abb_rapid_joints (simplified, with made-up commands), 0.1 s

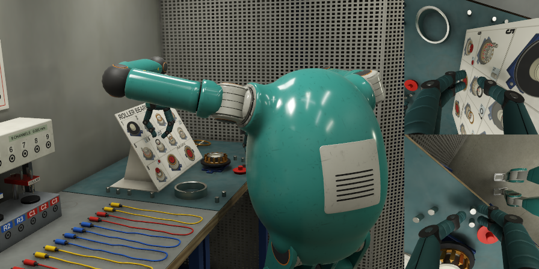R joints 94 37 -83 101 87 -79 -97, 415 -23 38, 0 0 -100, -100 0 0, 19, tips 0 -19 145, 12 18 146, -12 18 147. L joints 88 89 -67 111 -77 90 100, 414 341 180, 0 1 -100, 54 84 1, 20, tips 0 19 146, 12 -17 147, -12 -18 147. Torso joints 475. Base. Camera -1209 794 577, 91 -34 -24, -36 -93 -3
T_ROB_R: MoveAbsJ [93.9,37.3,-83.1,101.2,87.3,-79.1,-96.7], v10, fine, tool0;
T_ROB_R: g_MoveTo 19.1;
T_ROB_R: Set_thumb [0.0,-18.5,145.2];
T_ROB_R: Set_index [11.5,17.6,146.3];
T_ROB_R: Set_middle [-11.5,17.8,146.6];
T_ROB_L: MoveAbsJ [87.5,89.3,-67.2,111.4,-77.3,90.4,100.2], v10, fine, tool0;
T_ROB_L: g_MoveTo 19.7;
T_ROB_L: Set_thumb [0.0,19.0,145.8];
T_ROB_L: Set_index [11.5,-17.3,146.7];
T_ROB_L: Set_middle [-11.5,-18.1,146.5];
Set_torso [475.1];
Set_base [0.0,0.0,0.0];

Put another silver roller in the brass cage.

T_ROB_R: MoveAbsJ [92.9,36.9,-83.7,100.7,86.1,-78.3,-96.8], v80, fine, tool0;
T_ROB_R: g_MoveTo 19.5;
T_ROB_R: Set_thumb [0.0,-18.6,145.2];
T_ROB_R: Set_index [11.5,18.5,146.2];
T_ROB_R: Set_middle [-11.5,18.2,146.5];
T_ROB_L: g_MoveTo 19.9;
T_ROB_L: Set_index [11.5,-17.7,146.8];
T_ROB_L: Set_middle [-11.5,-18.5,146.5];
